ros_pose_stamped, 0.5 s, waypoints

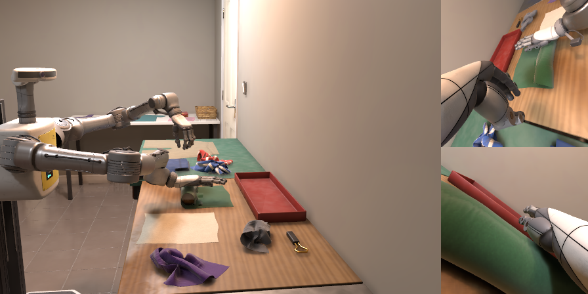R 737 -31 9, 53 1 -85, 85 2 53, 38, tips 31 106 99, 29 155 105, 5 166 110, -19 156 105. L 655 263 174, 0 0 -100, -65 76 0, 31, tips 15 -27 134, 25 -74 135, 7 -74 135, -11 -74 131. Base. Camera 622 -1627 571, 11 97 -21, 99 -11 1
right_pose: {position: {x: 0.7370, y: -0.0308, z: 0.0086}, orientation: {x: 0.671, y: 0.689, z: 0.194, w: 0.192}}
right_gripper: {position: 0.0376}
right_thumb: {thumb_x: 0.0310, thumb_y: 0.1065, thumb_z: 0.0987}
right_index: {index_x: 0.0285, index_y: 0.1550, index_z: 0.1046}
right_middle: {middle_x: 0.0046, middle_y: 0.1655, middle_z: 0.1100}
right_ring: {ring_x: -0.0191, ring_y: 0.1562, ring_z: 0.1054}
left_pose: {position: {x: 0.6551, y: 0.2632, z: 0.1737}, orientation: {x: -0.347, y: 0.938, z: 0.001, w: 0.002}}
left_gripper: {position: 0.0308}
left_thumb: {thumb_x: 0.0148, thumb_y: -0.0273, thumb_z: 0.1339}
left_index: {index_x: 0.0250, index_y: -0.0743, index_z: 0.1353}
left_middle: {middle_x: 0.0066, middle_y: -0.0743, middle_z: 0.1354}
left_ring: {ring_x: -0.0111, ring_y: -0.0740, ring_z: 0.1310}
base: {forward: 0.0000, left: 0.0000, turn_left: 0.000}

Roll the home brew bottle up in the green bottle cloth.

right_pose: {position: {x: 0.7667, y: -0.0298, z: 0.0011}, orientation: {x: 0.671, y: 0.689, z: 0.196, w: 0.192}}
right_gripper: {position: 0.0392}
right_thumb: {thumb_x: 0.0302, thumb_y: 0.1045, thumb_z: 0.1015}
right_index: {index_x: 0.0286, index_y: 0.1551, index_z: 0.1041}
right_middle: {middle_x: 0.0046, middle_y: 0.1653, middle_z: 0.1102}
right_ring: {ring_x: -0.0192, ring_y: 0.1563, ring_z: 0.1053}
left_pose: {position: {x: 0.6551, y: 0.2631, z: 0.1737}, orientation: {x: -0.347, y: 0.938, z: 0.001, w: 0.002}}
left_thumb: {thumb_x: 0.0147, thumb_y: -0.0269, thumb_z: 0.1339}
left_index: {index_x: 0.0249, index_y: -0.0741, index_z: 0.1355}
left_middle: {middle_x: 0.0067, middle_y: -0.0743, middle_z: 0.1354}
left_ring: {ring_x: -0.0111, ring_y: -0.0741, ring_z: 0.1310}
